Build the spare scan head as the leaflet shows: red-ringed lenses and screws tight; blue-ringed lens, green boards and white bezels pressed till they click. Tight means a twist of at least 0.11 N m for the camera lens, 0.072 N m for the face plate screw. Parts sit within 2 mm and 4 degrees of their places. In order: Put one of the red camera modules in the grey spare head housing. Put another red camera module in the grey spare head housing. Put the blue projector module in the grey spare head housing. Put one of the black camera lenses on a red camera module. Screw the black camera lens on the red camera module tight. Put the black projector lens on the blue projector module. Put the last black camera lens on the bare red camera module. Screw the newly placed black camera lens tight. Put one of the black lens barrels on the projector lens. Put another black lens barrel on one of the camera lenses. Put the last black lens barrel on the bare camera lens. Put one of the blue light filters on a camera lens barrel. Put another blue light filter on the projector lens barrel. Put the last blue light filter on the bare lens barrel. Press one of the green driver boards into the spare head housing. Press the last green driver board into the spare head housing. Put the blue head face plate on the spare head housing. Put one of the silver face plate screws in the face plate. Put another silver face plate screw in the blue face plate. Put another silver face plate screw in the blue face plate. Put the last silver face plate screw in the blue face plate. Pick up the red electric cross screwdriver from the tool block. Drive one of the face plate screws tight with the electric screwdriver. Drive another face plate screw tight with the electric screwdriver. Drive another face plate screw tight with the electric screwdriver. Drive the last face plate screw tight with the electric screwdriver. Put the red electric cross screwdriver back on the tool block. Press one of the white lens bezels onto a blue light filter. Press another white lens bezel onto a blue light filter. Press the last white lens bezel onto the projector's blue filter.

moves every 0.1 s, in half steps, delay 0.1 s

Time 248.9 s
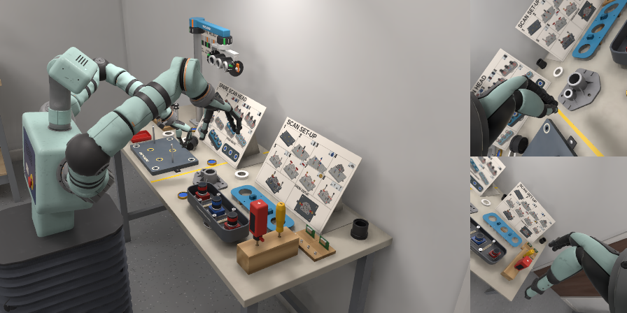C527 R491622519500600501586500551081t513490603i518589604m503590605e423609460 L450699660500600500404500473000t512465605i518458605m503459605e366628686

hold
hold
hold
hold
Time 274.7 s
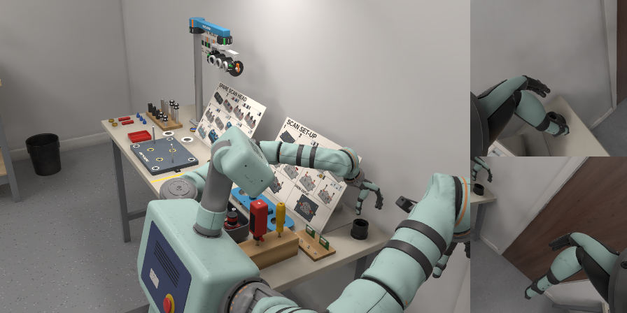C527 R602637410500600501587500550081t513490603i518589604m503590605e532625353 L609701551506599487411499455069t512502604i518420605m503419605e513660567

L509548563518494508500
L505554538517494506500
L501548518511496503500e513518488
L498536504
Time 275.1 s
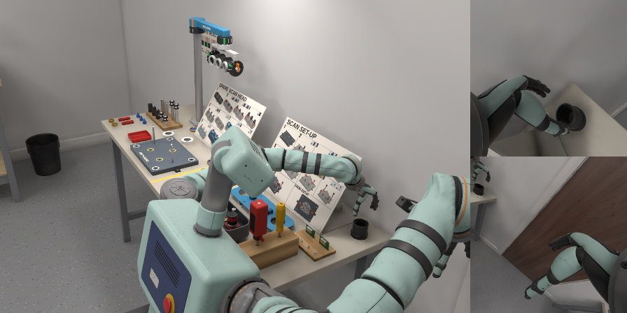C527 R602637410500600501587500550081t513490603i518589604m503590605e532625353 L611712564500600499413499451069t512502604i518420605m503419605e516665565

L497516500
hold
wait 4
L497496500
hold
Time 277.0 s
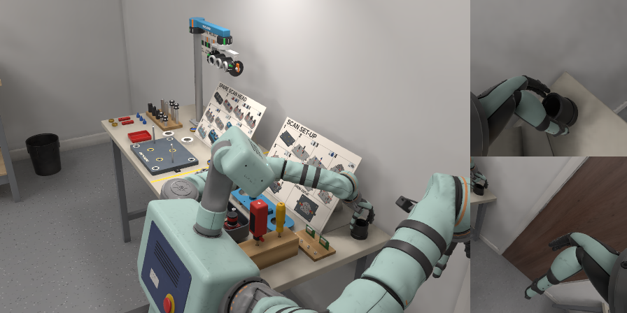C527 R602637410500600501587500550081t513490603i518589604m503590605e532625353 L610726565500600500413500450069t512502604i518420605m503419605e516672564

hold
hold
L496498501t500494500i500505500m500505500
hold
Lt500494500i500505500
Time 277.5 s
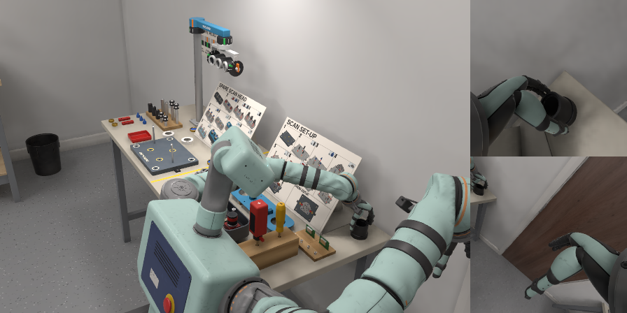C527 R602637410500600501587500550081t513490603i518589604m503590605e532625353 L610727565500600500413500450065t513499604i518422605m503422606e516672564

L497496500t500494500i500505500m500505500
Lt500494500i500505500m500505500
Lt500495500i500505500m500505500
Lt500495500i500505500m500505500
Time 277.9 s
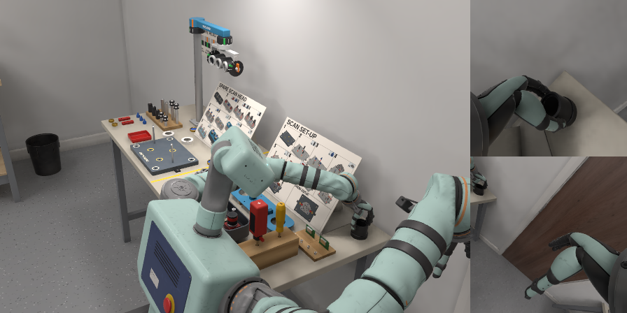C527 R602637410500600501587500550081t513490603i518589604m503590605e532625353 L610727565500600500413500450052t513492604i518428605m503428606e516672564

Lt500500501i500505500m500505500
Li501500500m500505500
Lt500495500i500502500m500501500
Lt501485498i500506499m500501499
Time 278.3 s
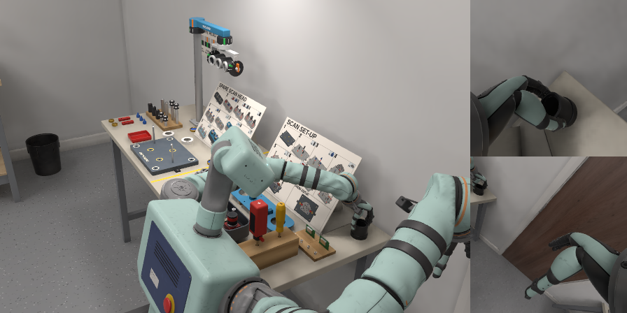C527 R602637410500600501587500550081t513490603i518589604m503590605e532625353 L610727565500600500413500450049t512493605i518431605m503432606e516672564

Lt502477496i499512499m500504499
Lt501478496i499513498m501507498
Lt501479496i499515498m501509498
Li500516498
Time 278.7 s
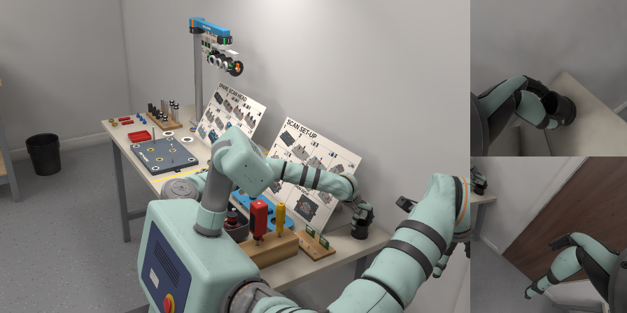C527 R602637410500600501587500550081t513490603i518589604m503590605e532625353 L610727565500600500413500450045t513489604i518430605m503431605e516672564

hold
hold
hold
L497486500
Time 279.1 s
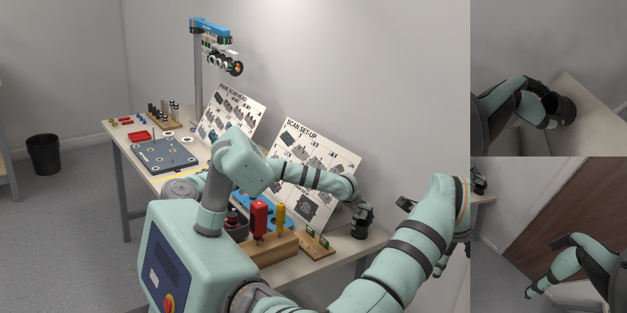C527 R602637410500600501587500550081t513490603i518589604m503590605e532625353 L610727565500600500413500450045t513489605i519431605m504431605e516672564

L497466500
L486444497500502500500
L466426490500506500500
L443432485500508500500e457456536
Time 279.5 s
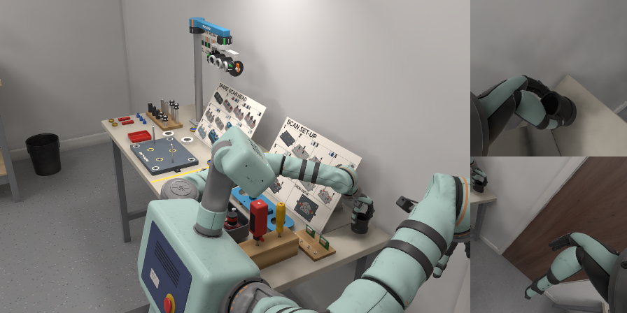C527 R602637410499600501587500550081t513490603i518589604m503590605e532625353 L608719564500600500413500451045t513489605i519431605m504431605e515669566

L422452480500508500500e443460544
L408470476500508500500
L403480477499508501500
L405480479497508503500
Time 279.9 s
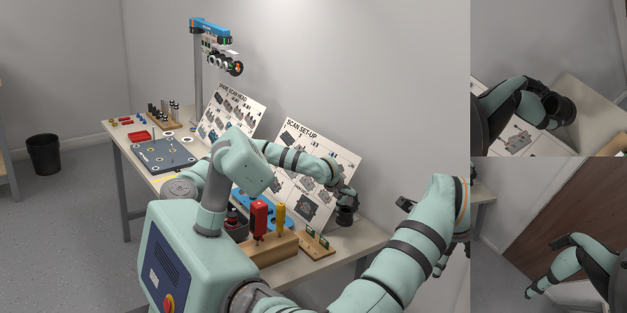C527 R602637410500600501587500550081t513490603i518589604m503590605e532625353 L591709559501600501410502457045t513489605i519432605m504431605e502660575

L405476482498510504500
L411470495500514503500
L426464511499516501500
L447466522499516501500
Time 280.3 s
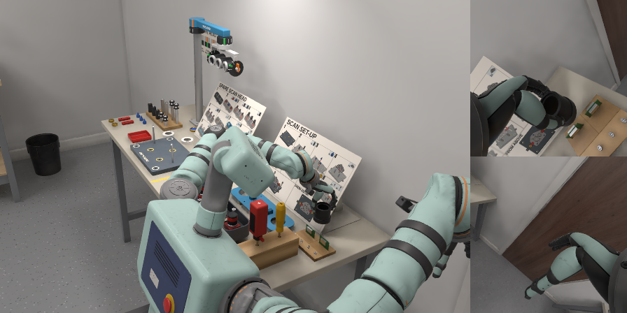C527 R602637410499600501587500550081t513490603i518589604m503590605e532625353 L572704556501600501406501465045t513489605i519432605m504431605e485655583

L469474523499514501500
L486486518500510503500
hold
hold
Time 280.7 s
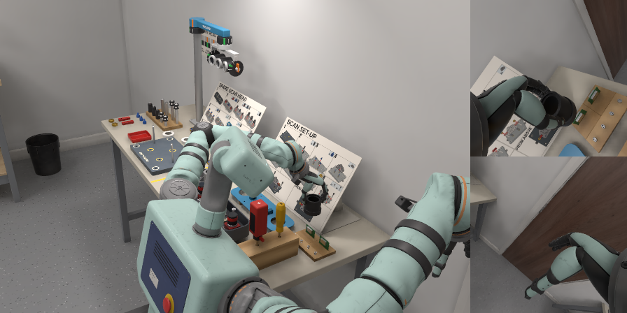C527 R602637410500600501587500550081t513490603i518589604m503590605e532625353 L566700561500600500404500473045t513489605i519432605m504431605e475654585

L497494500
hold
L497496500 B500502500
B500507499
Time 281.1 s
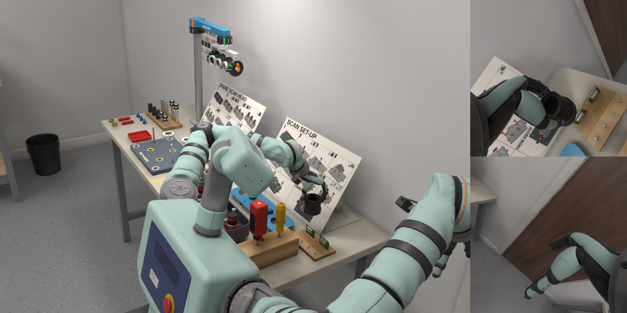C527 R602637410500600501587500550081t513490603i518589604m503590605e532625353 L566700561500600500404500473045t513489605i519432605m504431605e475653585

B499515498
Lt503478496i498514498m500508499 B498524497
B498532497
L493498504499502499500 B498539496
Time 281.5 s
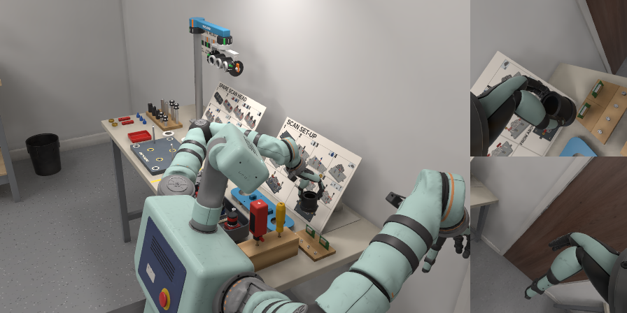C527 R598637415499600501587500549081t513490603i518589604m503590605e528625359 L563700566500600501403500474045t513489605i518431605m503431605e472653590

B497546495
B497551494
B497556494
Lt500478496m501507499 B497561494
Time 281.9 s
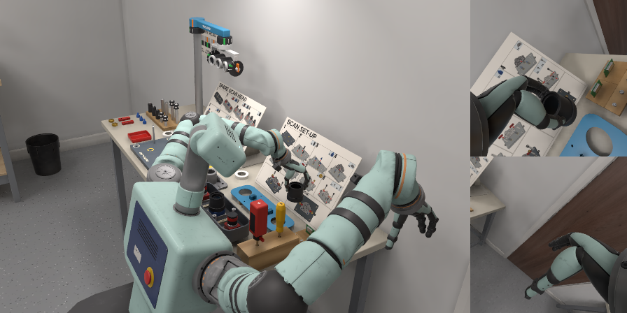C527 R585637431500600501588500548081t513490603i518589604m503590605e516625374 L553700583500600500403500477045t514489605i517431605m503432605e463654607

B496565493
B496567493
B496568493
B496569493
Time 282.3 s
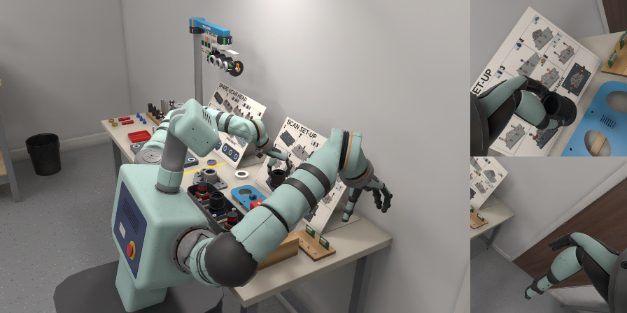C527 R568637454500600501589500546081t513490603i518589604m503590605e499625397 L539700606500600500402500479045t513489605i518431605m503432606e451654631

B496569492
B497567492
B497564493
B496561494
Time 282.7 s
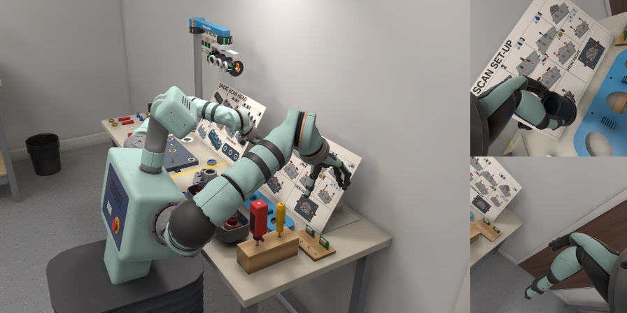C527 R552637477500600501590500544081t513490603i518589604m503590605e481625422 L527700630500600500402500481045t513489605i518431605m503431606e439654657

L499496499 B496556494
B497551495
B498545495
Lt500478496 B498538496
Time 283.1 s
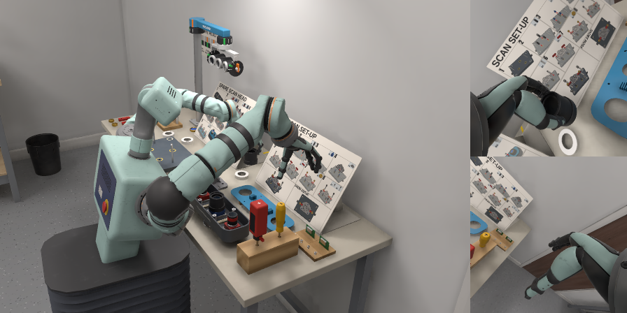C527 R539637496500600501591500543081t513490603i518589604m503590605e467625443 L516700649500600500402500483045t513489605i518431605m503431606e429654679

B498531497
B499524497
B499516498
B499507499
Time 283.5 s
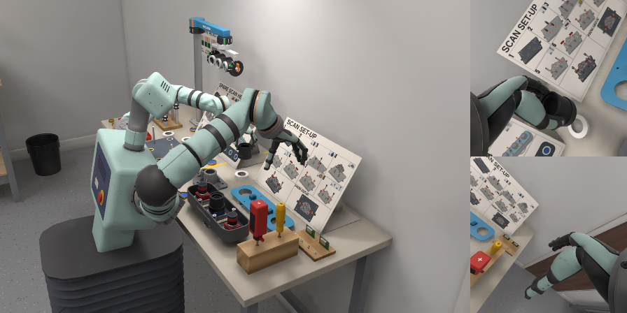C527 R533637506500600501591500542081t513490603i518589604m503590605e459625455 L511700660500600500401500484045t512489605i518431605m503431606e423654691

hold
hold
hold
hold
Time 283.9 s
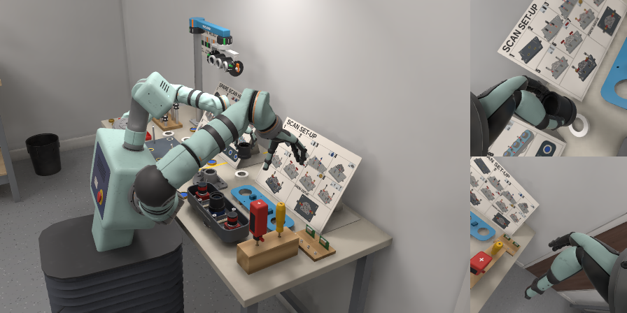C527 R532637506500600501591500542081t513490603i518589604m503590605e458625457 L511700659500600500401500484045t512489605i518431605m503431606e423654693

hold
L494494478500506500500
L492490453500510500500
L489486426500512500500
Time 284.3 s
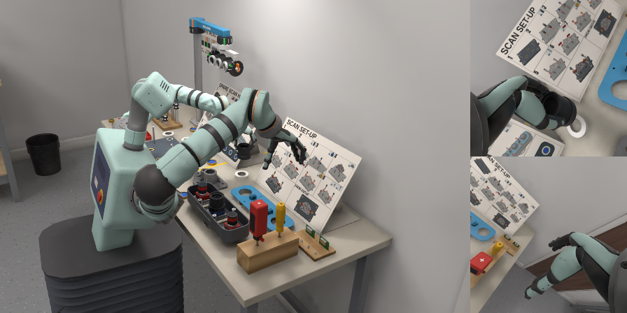C527 R532637507500600501591500542081t513490603i518589604m503590605e458625457 L511699656500600500401500487045t512489605i518431605m503431606e423653693

L487484406500512500500
L486484399500510500500
L486484399500510500500
L485486400500510500500
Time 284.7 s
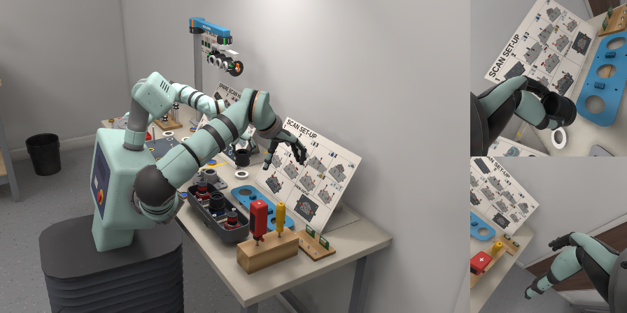C527 R532637506500600501591500541081t513490603i518589604m503590605e458625457 L509697636500600501400500495045t512489605i518431605m503431606e431651689

L483488399499510501500
L485488397497512500500
L486486399499512499500
L485486400500510500500
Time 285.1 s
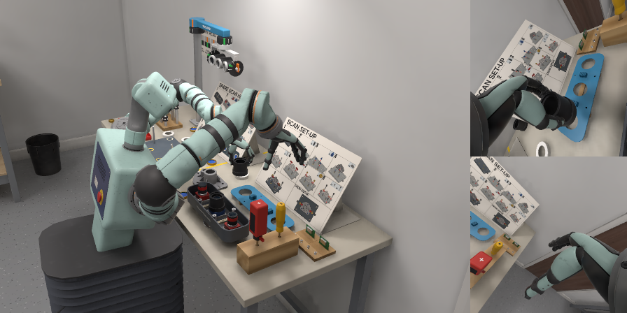C527 R532637506500600501591500541081t513490603i518589604m503590605e458625457 L506695613500600500400500503045t512489605i518431605m503431606e444647680

L485486400499510501500
L485486400497510500500
L485484400499510499500
L485482400500510500500
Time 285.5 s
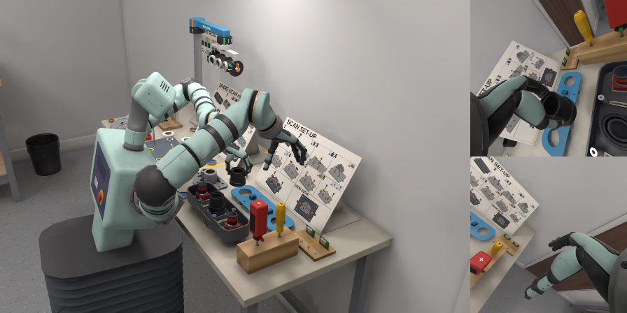C527 R532637506500600501591500541081t513490603i518589604m503590605e458625457 L504692590500600500401500511045t512489605i518431605m503431606e456641666

L485484400499510499500
L485488400499512499500
L486498405497512500500
L488520424497512500500
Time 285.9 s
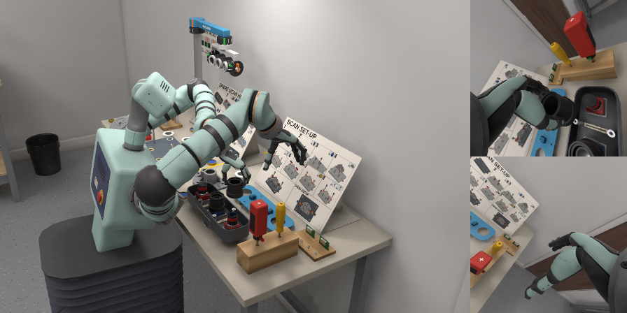C527 R532637506500600501591500541081t513490603i518589604m503590605e458625457 L501690567500600501402500519045t512489605i518431605m503431606e465636647

L490538447499512499500
L494540473499508499500
L497534494
L497516503
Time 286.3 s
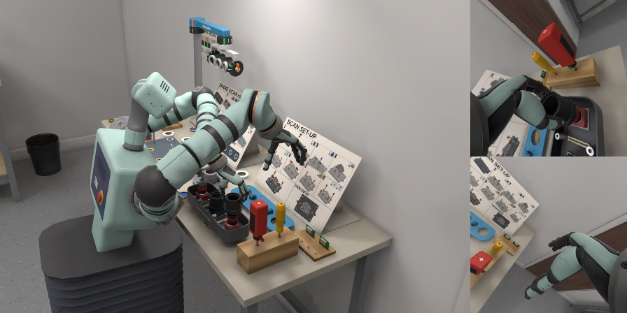C527 R532637506500600501591500542081t513490603i518589604m503590605e458625457 L500698557500600500403500525045t512489605i518431605m503431606e470640637

L496502501
hold
hold
L499498501
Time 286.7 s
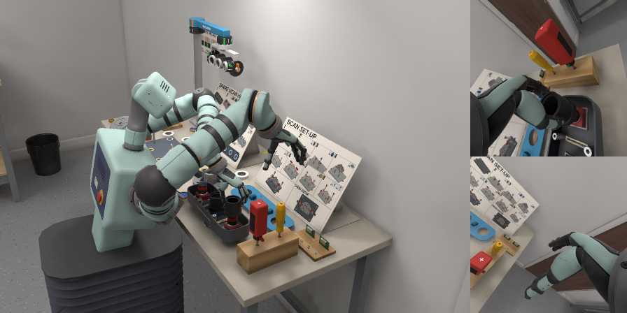C527 R532637506500600501591500542081t513490603i518589604m503590605e458625457 L500700557500600500403500526045t512489605i518431605m503431606e471642637

L499502501503500500500
L496504501
L494506500503500500500
L496506501
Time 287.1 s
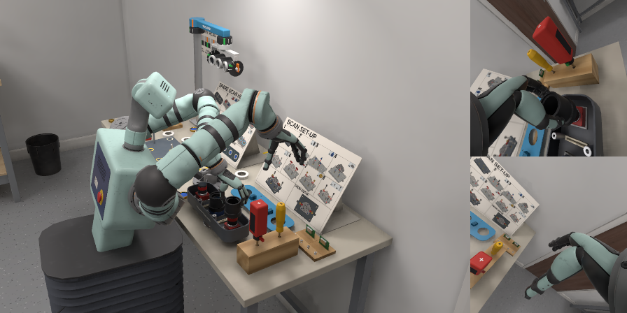C527 R532637506500600501591500542081t513490603i518589604m503590605e458625457 L500701557500600502403499526045t512489605i518431605m503431606e471642636

L499506501
L499508501
L497508500
L496506501
